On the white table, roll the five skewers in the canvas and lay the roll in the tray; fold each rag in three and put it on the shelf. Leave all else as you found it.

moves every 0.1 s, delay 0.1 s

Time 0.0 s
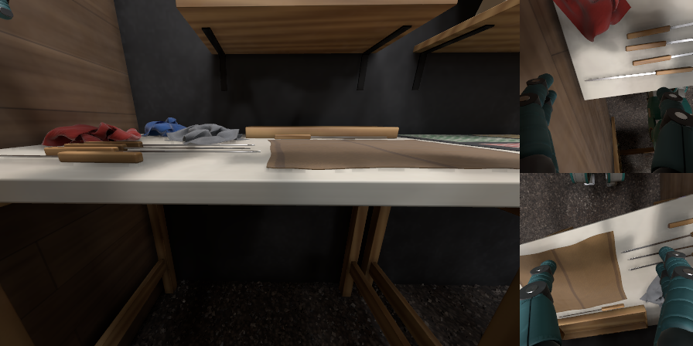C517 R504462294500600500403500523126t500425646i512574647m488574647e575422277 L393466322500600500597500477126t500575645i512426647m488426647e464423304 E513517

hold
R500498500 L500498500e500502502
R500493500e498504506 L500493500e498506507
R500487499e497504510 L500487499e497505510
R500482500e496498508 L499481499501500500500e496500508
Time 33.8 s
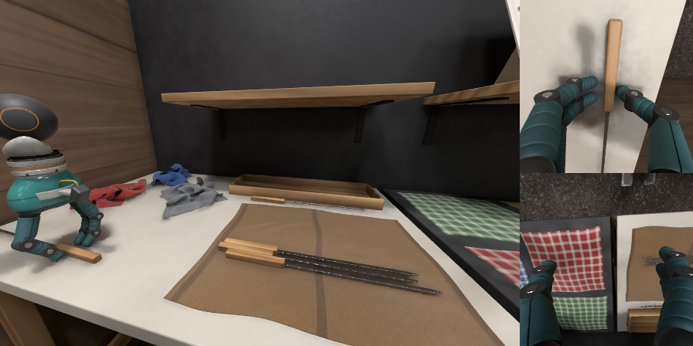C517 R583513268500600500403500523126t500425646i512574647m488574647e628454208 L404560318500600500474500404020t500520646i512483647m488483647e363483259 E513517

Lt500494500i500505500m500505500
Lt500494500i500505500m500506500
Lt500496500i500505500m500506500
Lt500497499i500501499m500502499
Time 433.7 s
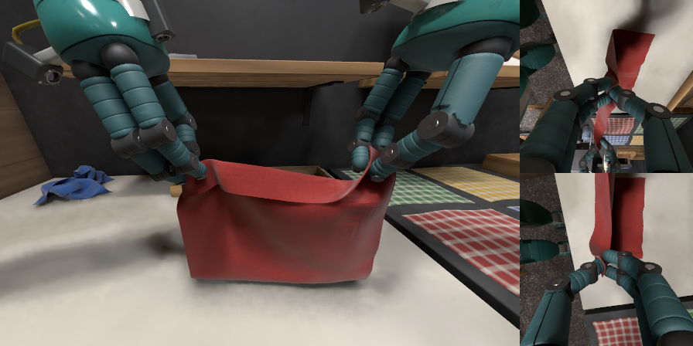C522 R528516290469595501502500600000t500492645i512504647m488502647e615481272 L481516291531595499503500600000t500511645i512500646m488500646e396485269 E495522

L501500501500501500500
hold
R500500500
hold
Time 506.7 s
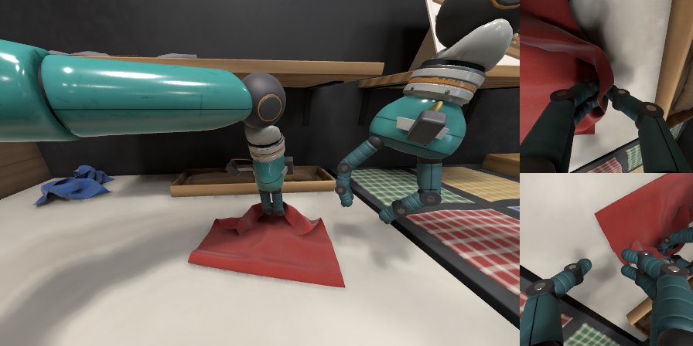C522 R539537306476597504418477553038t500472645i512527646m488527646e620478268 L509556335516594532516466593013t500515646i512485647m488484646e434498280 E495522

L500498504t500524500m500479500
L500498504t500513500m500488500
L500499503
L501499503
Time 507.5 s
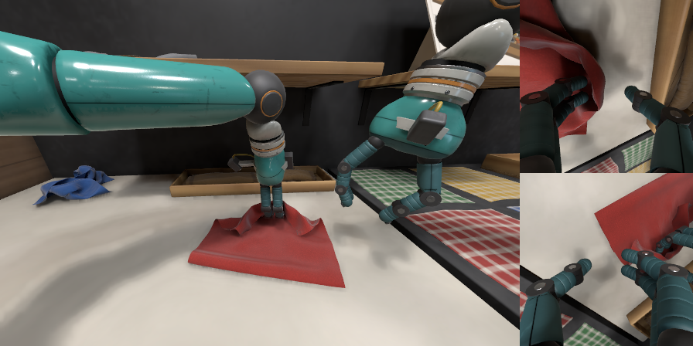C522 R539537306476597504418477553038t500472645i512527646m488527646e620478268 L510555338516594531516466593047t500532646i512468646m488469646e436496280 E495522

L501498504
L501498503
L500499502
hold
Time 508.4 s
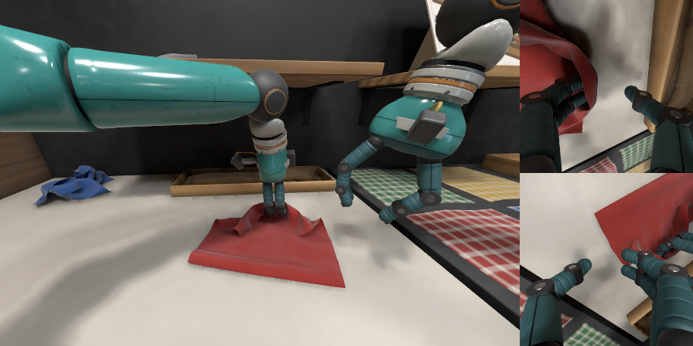C522 R539537306476597504418477553038t500472645i512527646m488527646e620478268 L512554340516594531516466593047t500532646i512468646m488469646e440496281 E495522

L515501499
L515501500
L515501500500500499500
L515500501501501497500
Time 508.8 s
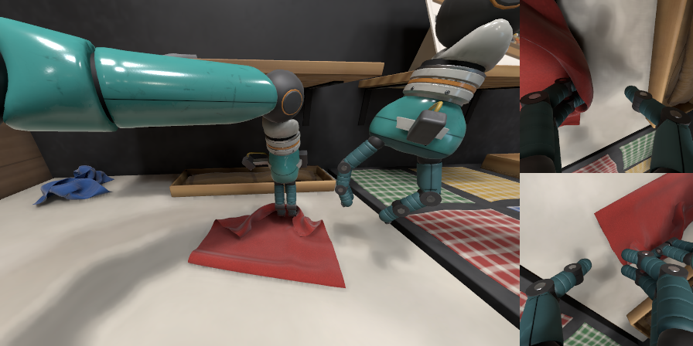C522 R539537306476597504418477553038t500472645i512527646m488527646e620478268 L519555339516594531516466593047t500532646i512468646m488469646e446496281 E495522

L515500501501501497500
L514500501501501497500
L515500501501501497500
L514500501501501497500
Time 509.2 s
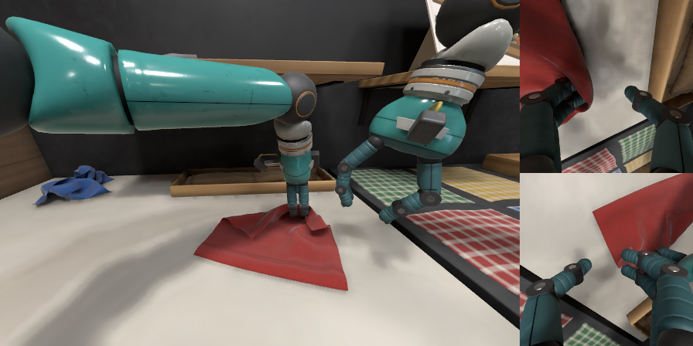C522 R539537306476597504418477553038t500472645i512527646m488527646e620478268 L525555340521592532516464592047t500532646i512468646m488469647e450496280 E495522

L511500501
L507500501
L503500501
hold
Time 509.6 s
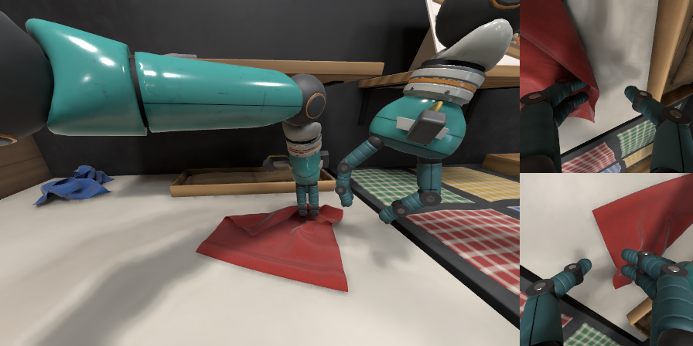C522 R539537306476597504418477553038t500472645i512527646m488527646e620478268 L529555340523592533516463592047t500532646i512468646m488469647e453496280 E495522

L500500499500500499500
hold
L500500500
hold
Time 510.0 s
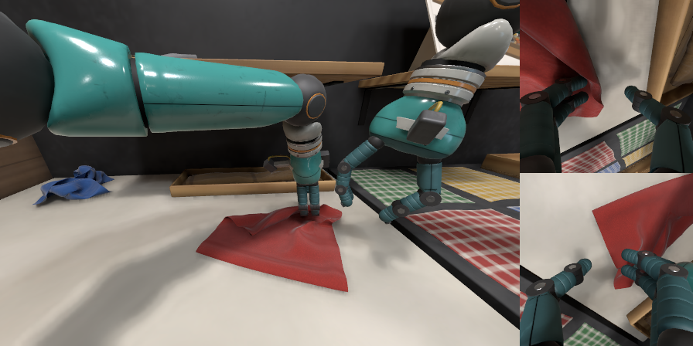C522 R539537306476597504418477553038t500472645i512527646m488527646e620478268 L529555340524591533516463592047t500532646i512468646m488469647e452496280 E495522

hold
hold
R500500500499503500500 L498500500501500500500
R500501499499506501500 L496500499501500501500
R500502498498510501500 L492500498501500501500
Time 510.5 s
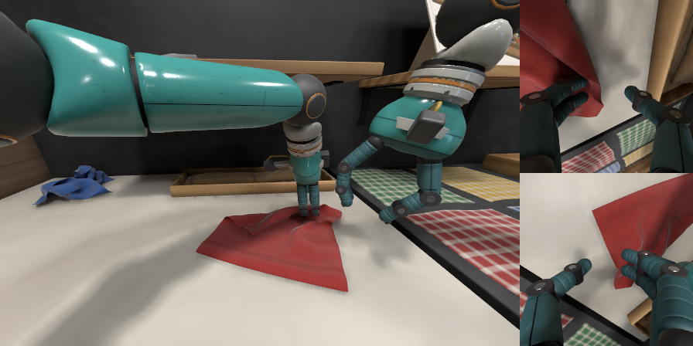C522 R539537306476597504420478555038t500472645i512527646m488527646e620478268 L529554340524591534516462591047t500532646i512468646m488469647e452497280 E495522

R501503497497514501500 L489499498502499501500
R501504497497516502500 L488500498502499502500
R500504497497516502500 L489500498502499502500
R500503497496515502500 L489499498502499501500
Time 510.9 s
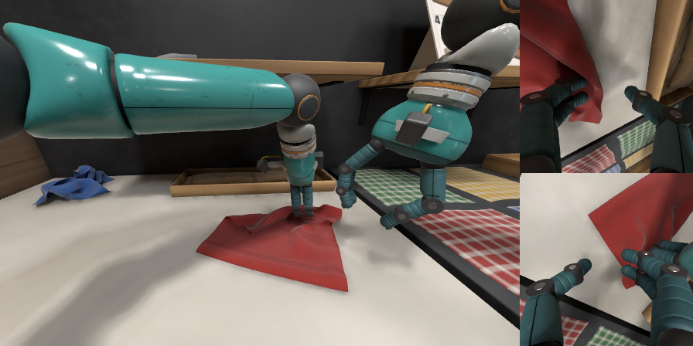C522 R539538305474596506436479574038t500472645i512527646m488527646e621479266 L523554339521591537516460590047t500532646i512468646m488469647e446497280 E495522

R499503497496515502500 L489499498502500501500
R498505497497516502500 L490500498502500501500
R497506498496516502500 L491500497502499501500
R496506498496515502500 L492499497501499501500
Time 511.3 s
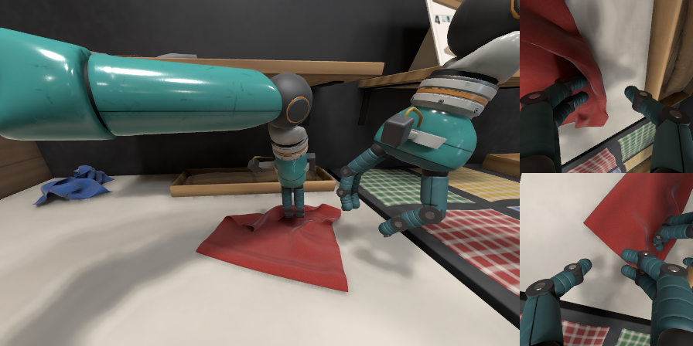C522 R539540304473596506454481587038t500472645i512527646m488527646e621481266 L519554338519590539516457589047t500532646i512468646m488469647e441498280 E495522

R495506498496515502500 L493499498501500501500
R495507498496515502500 L493500498502500501500
R495507498496515502500 L493500498502499501500
R495506498496515502500 L493500498501499501500
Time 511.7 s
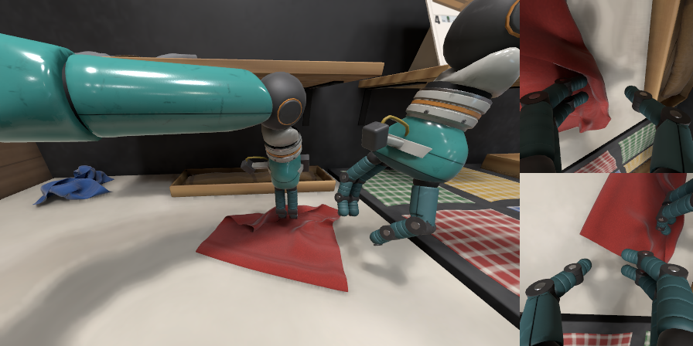C522 R537543303472596507476486596038t500472645i512527646m488527646e621483266 L516554337518589542516455588047t500532646i512468646m488469647e438498280 E495522

R495506498496515502500 L492500498501499501500
R495507498496516502500 L492500497501499501500
R495507498496515502500 L492499497501500501500
R494508498496514501500 L491499497501500501500
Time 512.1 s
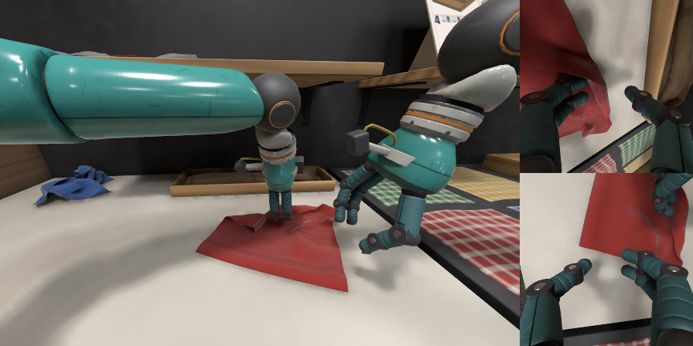C522 R534546302470595507502493600038t500472645i512527646m488527646e620486266 L512553336516588544515454587047t500532646i512468646m488469647e434498280 E495522

R494510499497513501500 L491499497
R493512500497512501500 L489499497
R493512501497511501500e494506504 L488498497
R494509500497508501500 L491498497
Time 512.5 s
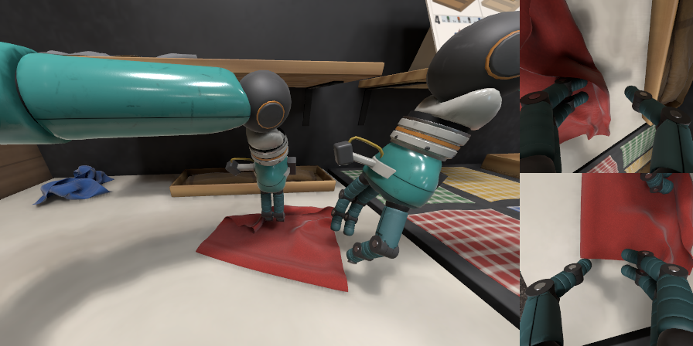C522 R531551302470595508521498598038t500472645i512527646m488527646e617490268 L507553335516588544515454587047t500532646i512468646m488469647e429498279 E495522

R497506500498505501500 L494499499
hold
R500501500
hold
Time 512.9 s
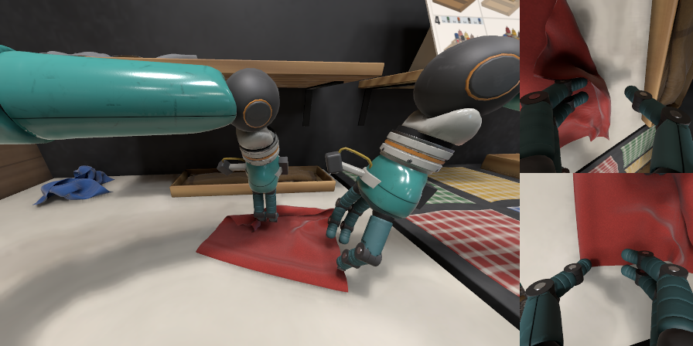C522 R530553302470595508525500597038t500472645i512527646m488527646e617491268 L506553334516588544515454587047t500532646i512468646m488469647e428498279 E495522

hold
R499500500 L500500497
R499501501500500499500 L500500494500499500500
R499502502 L500500491500498500500
R498503502500500499500 L501500488500498499500
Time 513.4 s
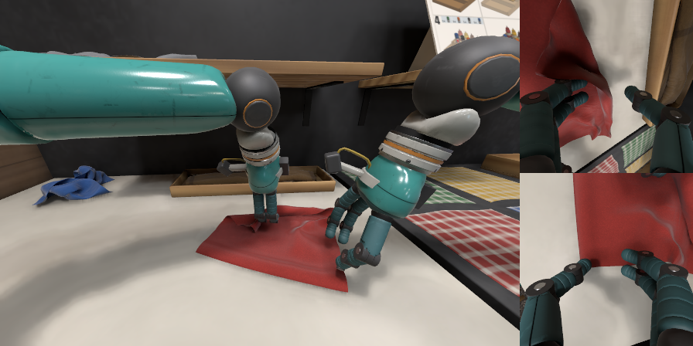C522 R530553302471595508525500597038t500472645i512527646m488527646e616491269 L506553333515588544514454587047t500532646i512468646m488469647e427498278 E495522

R497503502500500499500 L501500487500498499500
R497503503500500498500 L499501487500498499500
R497503503 L497501487500497499500
R497503503499500499500 L494501488
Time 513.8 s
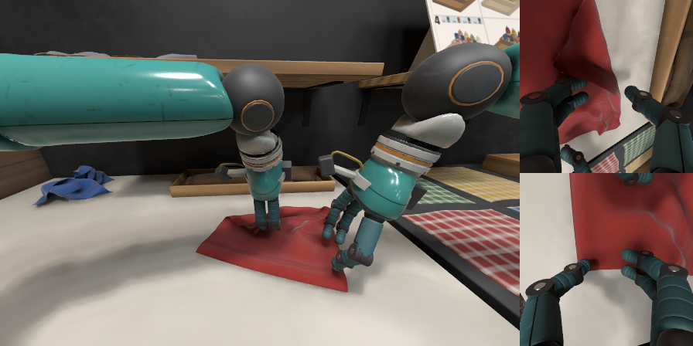C522 R529555303473596508525500597038t500472645i512527646m488527646e614492271 L505553326515588545510453588047t500532646i512468646m488469647e425500277 E495522

R497503503499500498500 L493501489500498500500
R497503503 L492502490500498499500
R497503502500500498500 L491502492
R497503502499500497500 L489502495499499500500
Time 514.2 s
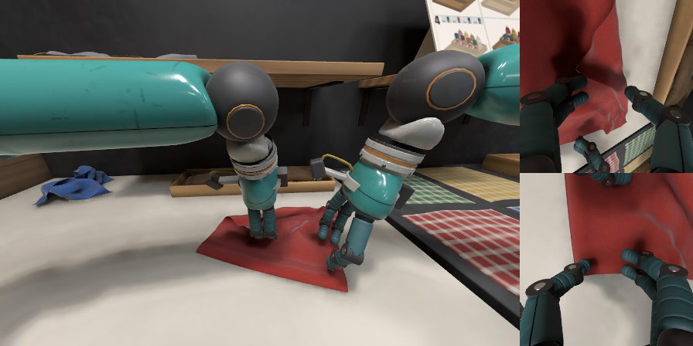C522 R527556305475597507525500597038t500472645i512527646m488527646e611493273 L502554322515588546507453588047t500532646i512468646m488469647e421501276 E495522

R496504502499500496500 L488502498
R497505502499500497500 L489502501500500500500
R498506502500500498500 L491502505
R498507501500500499500 L494502508
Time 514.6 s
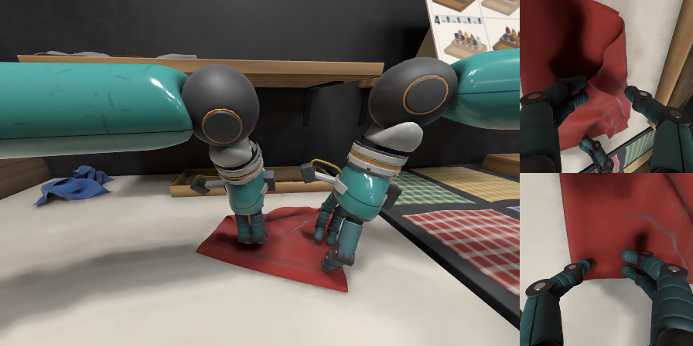C522 R526558305480598505525500597038t500472645i512527646m488527646e608494275 L497555322514588545507453588047t500532646i512468646m488469647e417501275 E495522

R499506500 L497501508
R500504500 L498500507
Rm500500501
hold
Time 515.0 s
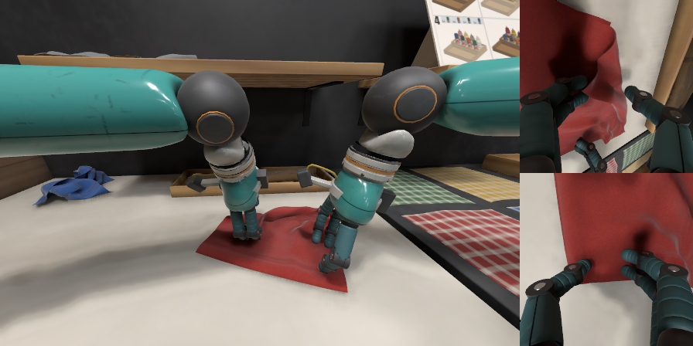C522 R526559306480598506525499597037t500472645i512527646m488526646e607495275 L496555325514588545507453588047t500532646i512468646m488469647e417501275 E495522

R500503499
hold
Rm500501502
Rm500502502
hold
L500499501
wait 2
Rm500503502
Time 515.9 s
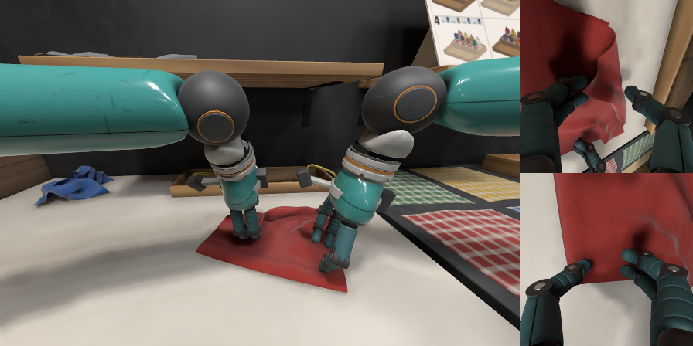C522 R526559306480598506525499597037t500472645i512527646m488526646e607495275 L496555325514588545507453588047t500532646i512468646m488469647e417501275 E495522

hold
L500500502
L500500504
L499499507
L499498510
L499497511
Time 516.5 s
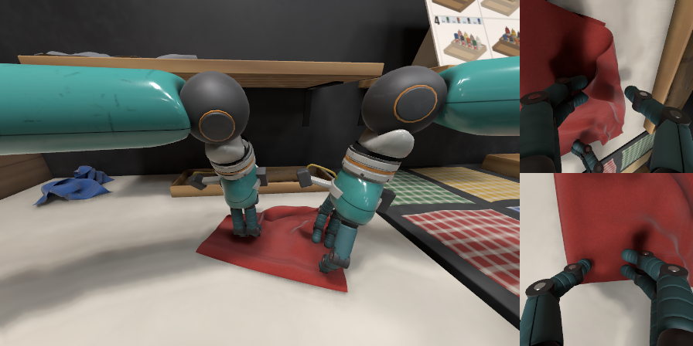C522 R526559306480598506525499597037t500472645i512527646m488526647e607495275 L496554327514588545507453588047t500532646i512468646m488469647e417500275 E495522

Rm500504501 L499496511
R500503498 L499494510
R501503497 L498492508
R501503495 L499491507
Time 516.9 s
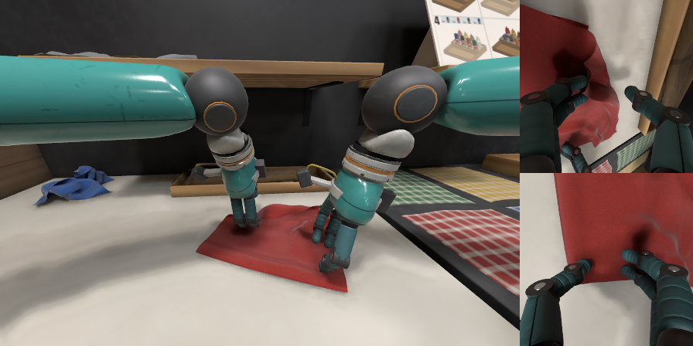C522 R526559305480598506525499597038t500472645i512527646m488527647e607495275 L495552332514588545507453588047t500532646i512468646m488469647e418498276 E495522

R502504492499498500500 L499491507
R504504489499497500500m500501501 L499492507
R505504486499497500500t500501500 L499494506
R505504485498497500500t500504499i500497500m500495499 L499497506
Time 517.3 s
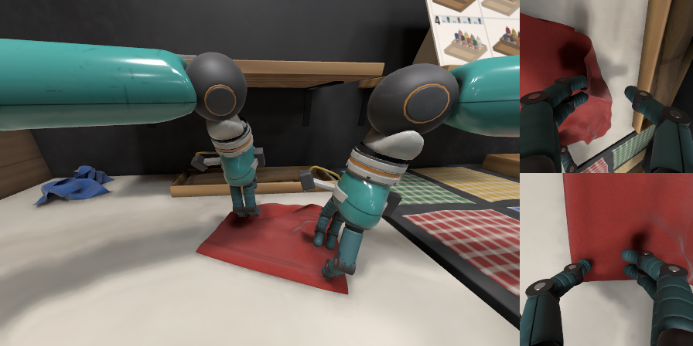C522 R527559302480598506522498598040t500472645i512527646m488531647e609495274 L495548335514588545507453588047t500532646i512468646m488469647e418496277 E495522

R504504486498497500500t500508498i500495499m500492498 L499501506
R504504486498496500500t500509498i500494499m500490498 L499504506
R504503487499496500500t500505499m500493499 L499506506
R503502487499497500500i500498500m500496500 L499508507
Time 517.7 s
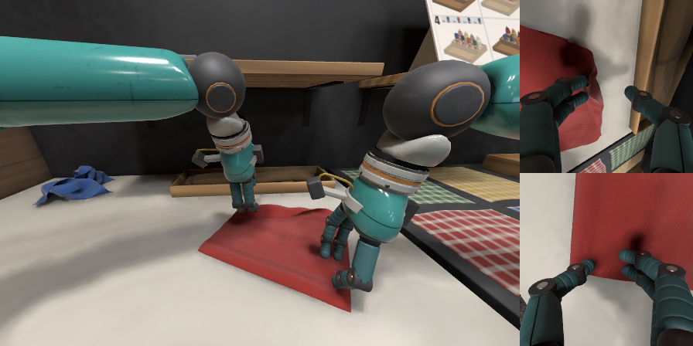C522 R528559297480598504517499599026t500480644i512522645m488525645e612495272 L495549337514588545507453588047t500532646i512468646m488469647e419496277 E495522

R503502487499497500500t500499501m500498501 L499509507
R503502489499497500500m500499501 L499508506
R502502492499498500500t500498501i500501501m500500501 L499506505
R501503494 L499504503
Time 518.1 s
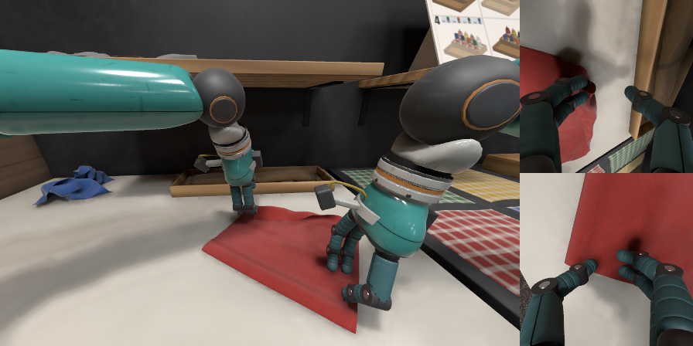C522 R529559293480598504513499599025t500480644i512521646m488523646e613494271 L494553340514588545507453588047t500532646i512468646m488469647e420497277 E495522

R501503497 L500502501
hold
hold
R501501499t500499501m500500501 L500499497t500496500i500504500m500504500
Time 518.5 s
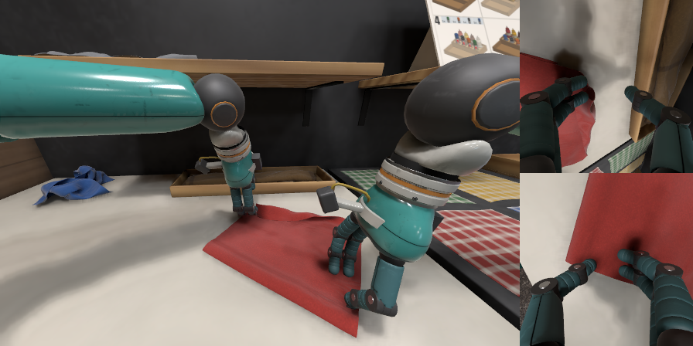C522 R529559292480598504512499599027t500479645i512522646m488524646e613494270 L494553340514588545507453588047t500532646i512468646m488469647e420498277 E495522

R501500499t500498501i500501500 L500498493499501501500t500495500i500505500m500505500
R501498500499501500500t500496501i500503500m500502501 L500497488497503501500t500495500
R501495501499502499500t500495500 L500496485496504501500t500497499i500502500m500502500
R500494503499503498500i500503500m500502500 L499496484495504502500t500491498i500506499m500507499
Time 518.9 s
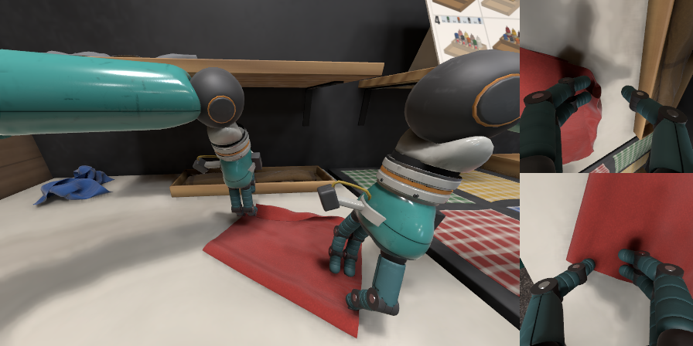C522 R530558292481598503514500599033t500474646i512524646m488525647e613494271 L494552335515590541512457590037t500527645i512473646m488473646e419497277 E495522

R499494506499505498500 L500497484494505503500t500497500i500502500m500502500
R499495510499508497500 L500498485492508504500t500501500m500500501
R499495513499510496500 L501500486490510504500t500504501m500498501
R498496515499511496500 L501501487489510505500m500498500
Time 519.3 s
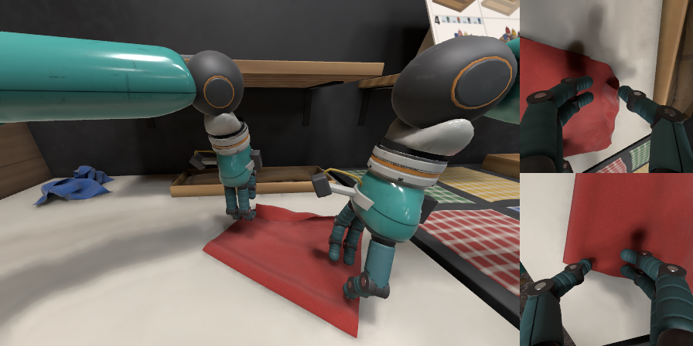C522 R529555297486599503526500596036t500473645i512526647m488526647e610493274 L494551328513595527525470592034t500526645i512475646m488475647e419494278 E495522

R498496516499511496500 L501501487489510506500
R500497516499511495500 L501502488490510506500
R501499515498511495500 L500505490490510506500
R503501514497510494500 L500508492490510507500
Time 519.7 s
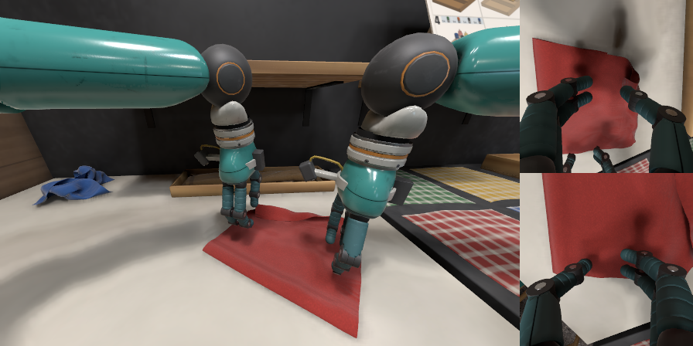C522 R529554303493600503541500591036t500473645i512526647m488526647e605493278 L494552323508599512540485591035t500526645i512475646m488474647e423492280 E495522

R505502512498509495500 L500509494490509507500
R505502509499507496500 L500507496492507505500
R503501506499504497500 L500505498495504504500
R501500503499502498500 L500502499498502502500
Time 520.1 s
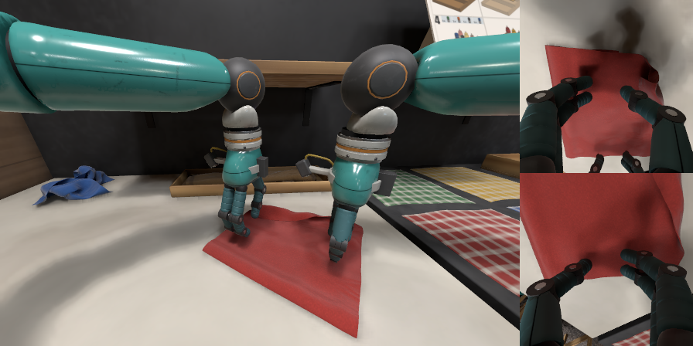C522 R531555307500600500550500587036t500473645i512526647m488526647e601492280 L494555321500600500550500587035t500526645i512475646m488474646e430491281 E495522

hold
L500500500500500500500
L500501500
R500501500
R500502500 L500502500
R500504500500500501500 L500503501499500501500
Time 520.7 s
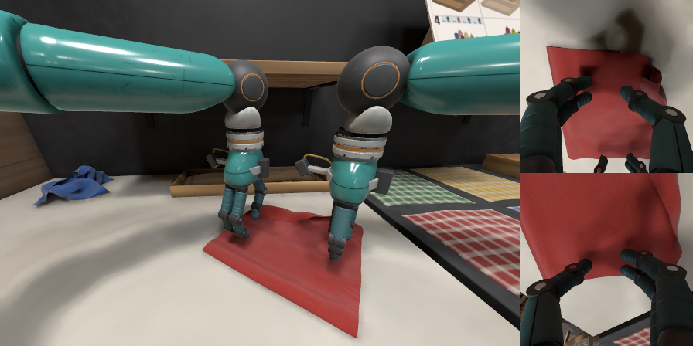C522 R531555307501600500550500586036t500473645i512526647m488526647e601493280 L494556321500600500550500586035t500526645i512475646m488474646e430491281 E495522

R500506499499500501500 L501505502497500502500
R501508500e501500500 L502506503496500502500
R501508500 L502506505
R500506500 L502504506499500501500
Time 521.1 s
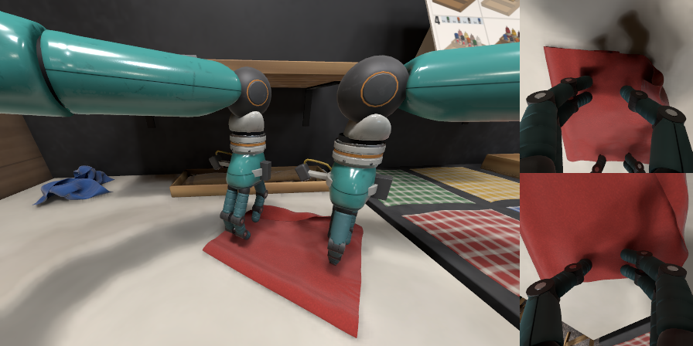C522 R532558307500600499550501586036t500473645i512526647m488526647e601493280 L494558322498600495550505586035t500526645i512475646m488474646e435492282 E495522

R500505499 L503502508
R500504500 L504501508
R500503500 L505500508
L505500508
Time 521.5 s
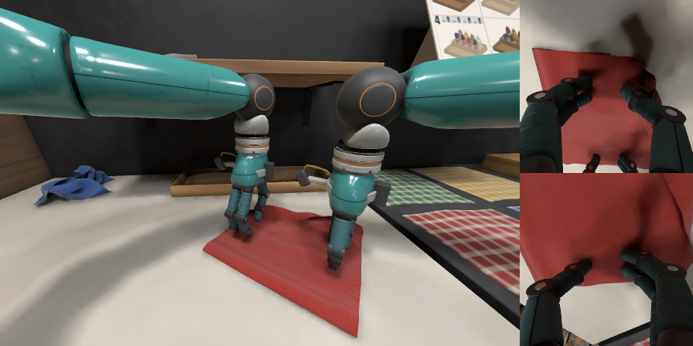C522 R532560307500600499551501586036t500473645i512525646m488526646e601494280 L496558325497600495550506586035t500526645i512475646m488474646e439492282 E495522

L504502506
R500502500499500501500 L502504504
L501504502
Rt500501500 L500503500
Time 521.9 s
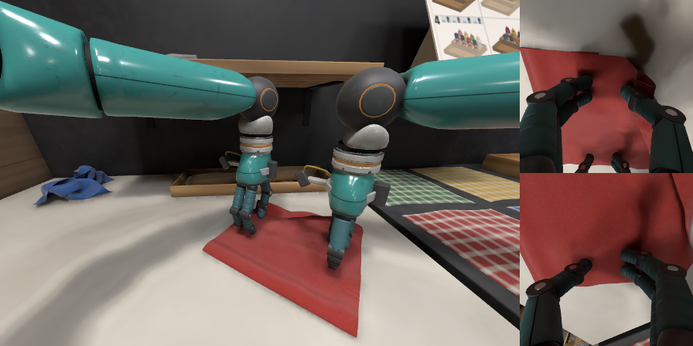C522 R531560307499600499551502586036t500473645i512525646m488525646e601494280 L497559327497600495550506586035t500526645i512475646m488474646e442492282 E495522

Ri500501501 L499503500
Rm500501501 Lt500502500
hold
Lt500502501
Lt500502501
R500503500500500499500 L499503500502500499500t500503501i500499500
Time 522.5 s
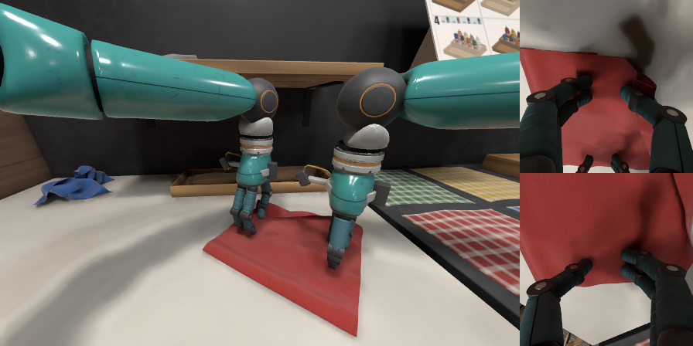C522 R531560307499600499551501586035t500474645i512526647m488526646e601494280 L497560327497600496550505586035t500526645i512475646m488474646e442492282 E495522

L499504499504500498500t500503501
R500503500500500500500 L499503500503500498500
R500503500t500499500 Lt500502501i500499501
Lt500500501m500500501
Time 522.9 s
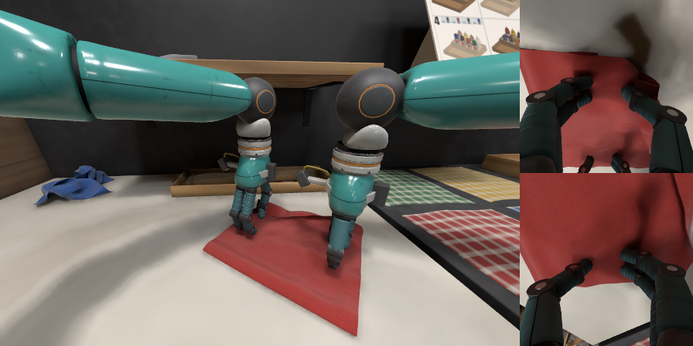C522 R532560307500600500551500586035t500474645i512525647m488525647e601494280 L497560327500600499550501586037t500528646i512475646m488474646e439493282 E495522

Lt500499500
Ri500502501 Li500499501
Rt500501500i500499500m500499500 Lt500497499i500500501m500501501
Rt500504500i500495500m500495500 Lt500494499i500504500m500505500
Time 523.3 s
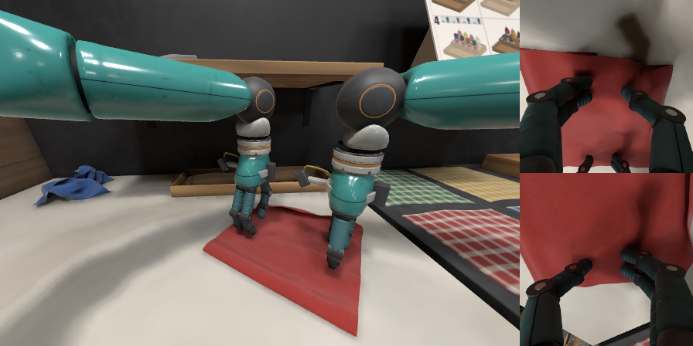C522 R531560307500600500551500586035t500473645i512525647m488525647e601494280 L497560327500600499550501586036t500527646i512475646m488474646e439492282 E495522

Lt500494500
Rt500504500i500495500m500495500 Lt500495500i500505500m500505500
Rt500504500i500495500m500495500 Lt500495500i500504500m500505500
Rt500504500i500495500m500495500 Lt500495500i500504500
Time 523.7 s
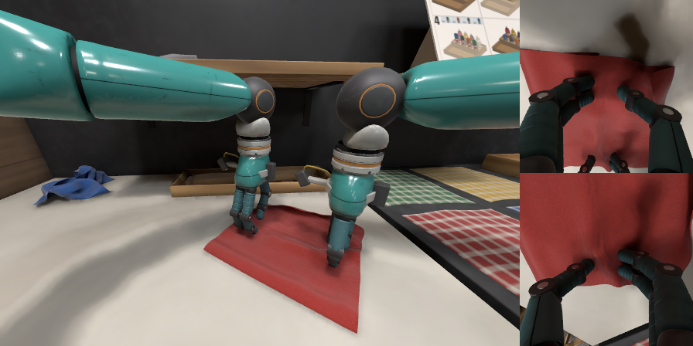C522 R531560307500600500551500586027t500477645i512521646m488521646e601494280 L497560327500600499550501586026t500521645i512479646m488478646e439492282 E495522

Rt500504500i500495500 Lt500495500i500504500m500504500
Rt500504500i500495500m500496500 Lt500495500m500504500
Rt500504500i500496500m500496500 Lt500495500i500503501
Rt500504500i500496500m500496500 Lt500495500i500503501m500504501
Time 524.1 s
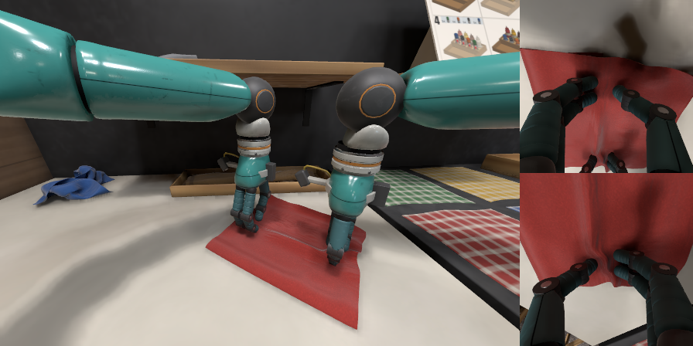C522 R531560307500600500551500586018t500481645i512516646m488516646e601494280 L497560327500600499550501586016t500515645i512482646m488482646e439492282 E495522

Rt500504500i500496500m500496500 Lt500495500i500504501
Rt500504500i500496500m500496500 L500504500t500495500i500504500m500504500
Rt500504500i500496500m500496500 Lt500495500i500505500m500505500
Rt500504500i500495500m500496500 Lt500495500i500505500m500505500
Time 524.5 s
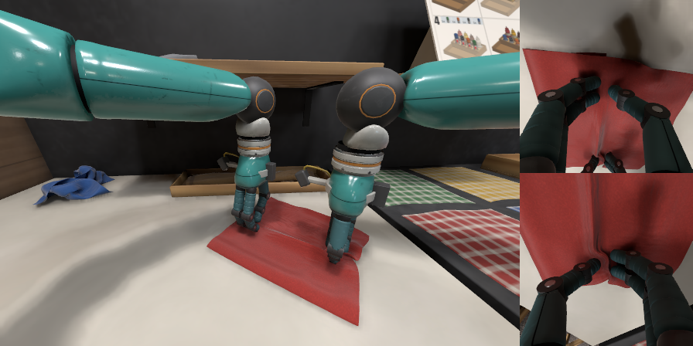C522 R531560307499600500551500586010t500485645i512512646m488512646e601494280 L497560327500600499550501586007t500509646i512486646m488485646e439492282 E495522

Rt500505500m500496500 Lt500495500
Rt500505500i500495500m500496500 Lt500495500i500504501m500504501
Rt500505500i500495500m500496500 Lt500494499i500504500m500504500
Rt500500499i500495500m500495500 Li500505500m500505500
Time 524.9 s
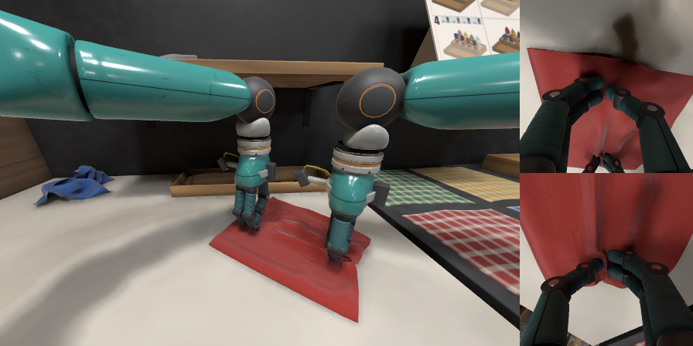C522 R531560307499600500551501586003t500488646i512508647m488508646e601494280 L497559327500600499550501586000t500506647i512490647m488489647e439492282 E495522

Rt500499500i500494500m500495500 Lt500498499i500506500m500506500
Ri500494500m500495500 Lm500506500
Ri500494500m500494500 Li500505500m500505500
Rt500508497i500494497m500494497 Li500505500m500505500
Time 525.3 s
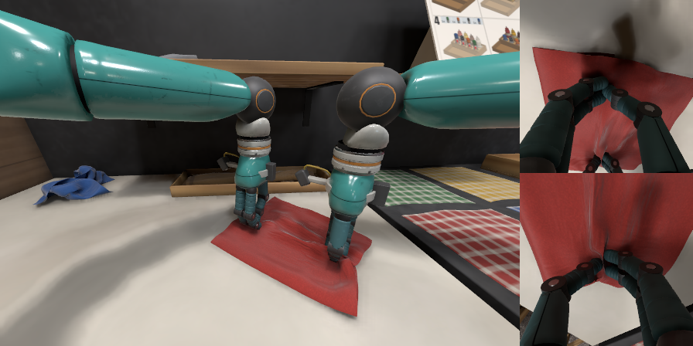C522 R531560308499600500551500586000t500487646i512504648m488504647e601494280 L497559327500600499550501586000t500505646i512496647m488495647e439492282 E495522

Rt500519492i500487493m500487494 Lm500505500
Rt500527486i500481489m500481489 Lt500491496i500505498m500505498
Rt500527485i500480489m500480489 Lt500481490i500512493m500512493
Lt500473483i500518489m500518489
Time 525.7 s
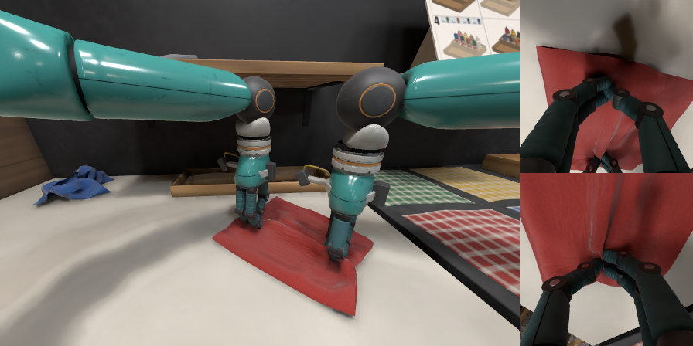C522 R531560307499600500551501586000t500489646i512503647m488503647e601494280 L497560327500600500550500586000t500503645i512499646m488499646e438493282 E495522

hold
hold
Lt500478486m500515492
hold
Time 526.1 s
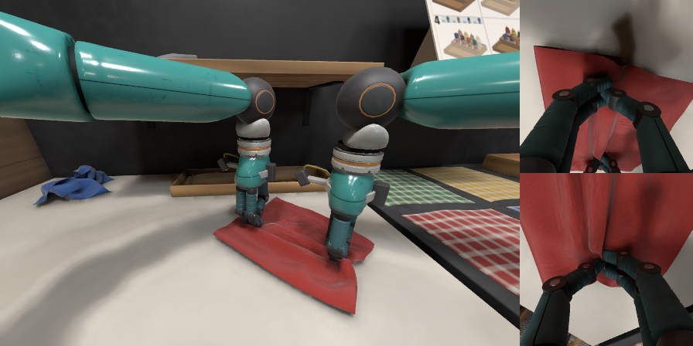C522 R531560307499600500551501586000t500489645i512503647m488503646e601494280 L497560327500600500550500586000t500500644i512500645m488500644e438493282 E495522

hold
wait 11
L499497500501500499500
L499492500
L499493500501500499500
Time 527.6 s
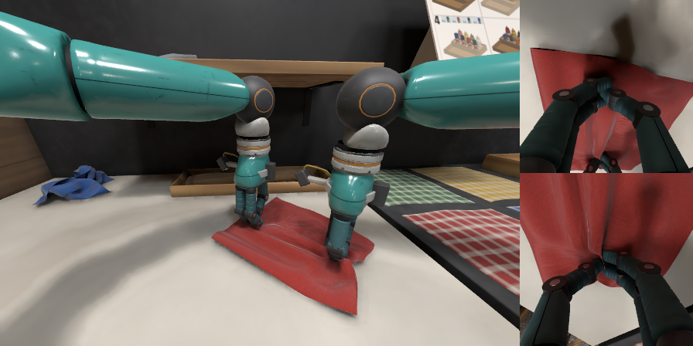C522 R531560307499600500551501586000t500489645i512503647m488502646e601494280 L497558327501600501550499586000t500500644i512500645m488500645e437492282 E495522

L500497500
hold
hold
Lt500505502i500496502m500496502
hold
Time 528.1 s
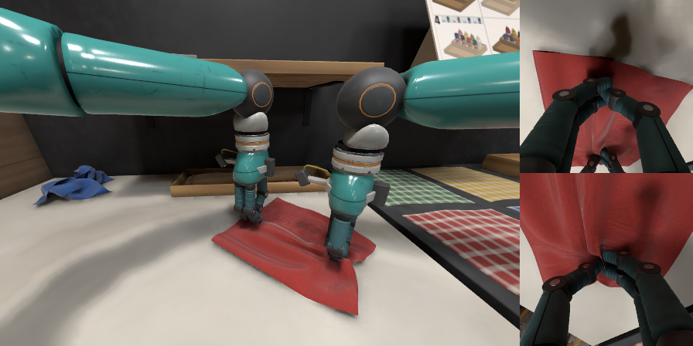C522 R531560307499600500551501586000t500489645i512503647m488502646e601494280 L497557327501600501550498586000t500501644i512499646m488499645e436492282 E495522

L501501500i500497501
Lt500503500m500497501
L500501500i500498500
Lt500502500
